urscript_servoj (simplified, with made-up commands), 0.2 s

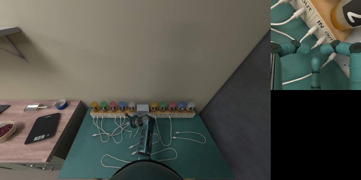R joints -6 8 100 48 -97 50, 505 164 63, 55 33 -77, 63 -76 13, 23, tips 0 -20 137, 16 9 136, -17 10 136. Torso joints 720. Base. Head 17 43. Camera 110 25 801, 70 22 -68, 30 -96 0
servoj([-0.0985, 0.1434, 1.7421, 0.8380, -1.6925, 0.8752])
rq_move(216)
set_thumb([0.000, -0.020, 0.137])
set_index([0.016, 0.009, 0.136])
set_middle([-0.017, 0.010, 0.136])
set_torso([0.720])
set_base([0.000, 0.000, 0.0000])
set_head([0.3000, 0.7480])

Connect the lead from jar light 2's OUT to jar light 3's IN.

servoj([-0.1065, 0.1458, 1.7799, 0.8706, -1.7472, 0.9621])
set_head([0.2977, 0.7480])
